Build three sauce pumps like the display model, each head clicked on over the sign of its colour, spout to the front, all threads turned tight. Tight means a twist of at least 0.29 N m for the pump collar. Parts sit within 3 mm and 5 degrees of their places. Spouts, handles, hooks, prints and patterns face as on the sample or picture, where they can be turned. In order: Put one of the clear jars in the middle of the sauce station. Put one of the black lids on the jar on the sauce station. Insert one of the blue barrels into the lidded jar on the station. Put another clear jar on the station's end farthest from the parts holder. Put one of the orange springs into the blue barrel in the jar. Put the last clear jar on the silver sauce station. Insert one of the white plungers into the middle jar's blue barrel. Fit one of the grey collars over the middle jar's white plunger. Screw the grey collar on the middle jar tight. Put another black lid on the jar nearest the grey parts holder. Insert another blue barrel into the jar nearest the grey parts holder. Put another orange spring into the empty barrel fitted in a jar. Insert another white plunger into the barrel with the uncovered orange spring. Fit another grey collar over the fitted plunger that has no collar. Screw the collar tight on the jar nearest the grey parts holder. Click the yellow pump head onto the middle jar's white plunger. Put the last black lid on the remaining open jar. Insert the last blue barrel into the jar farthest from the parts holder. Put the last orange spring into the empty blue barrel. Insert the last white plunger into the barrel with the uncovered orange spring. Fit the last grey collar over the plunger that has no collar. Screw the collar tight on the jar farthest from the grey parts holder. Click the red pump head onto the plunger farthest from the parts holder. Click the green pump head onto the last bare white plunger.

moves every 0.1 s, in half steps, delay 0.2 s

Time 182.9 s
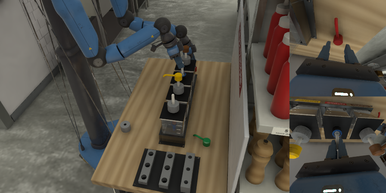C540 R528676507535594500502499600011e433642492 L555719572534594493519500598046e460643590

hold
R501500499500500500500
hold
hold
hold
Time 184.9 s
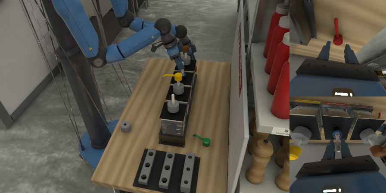C540 R528677507534594500502500600023e433642492 L555719572534594493519500598046e460643590

R500464500
R500450500
R494452500
R487468498499496501540
R469484493500488506500
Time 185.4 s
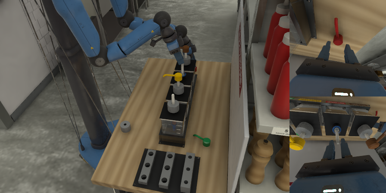C540 R528667507534594500502500600023e435642492 L556719572534594493519500598046e460643590

R441496485499480511500
R415508480499474517500
R397518471496468520500
R390526467496464520500
R392534463496464520500
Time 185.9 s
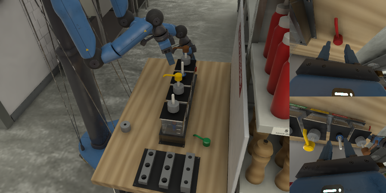C540 R513666503524597504485500599045e429643490 L556719572534594493519500598046e460643590

R399548453492466518500
R411562445492470515500
R424572439494472514500
R436580434492474512500
R440582433489472512500
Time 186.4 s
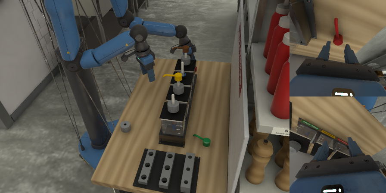C540 R483681489506600503452500588063e403643489 L555719572534594493519500598046e460643590

R437580433488470513500
R434574433485468516500
R431570435483464517500
R432566442482464516500
R439558450482468513500
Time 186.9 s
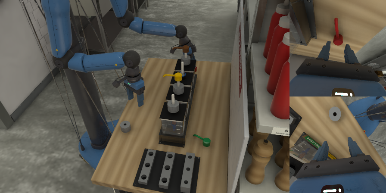C540 R465703470492599492428500569063e393641494 L555719572534594493519500598046e460643590

R451548460484474509500
R463540471487480506500
R480532483491488505500
R492524494
R499514499
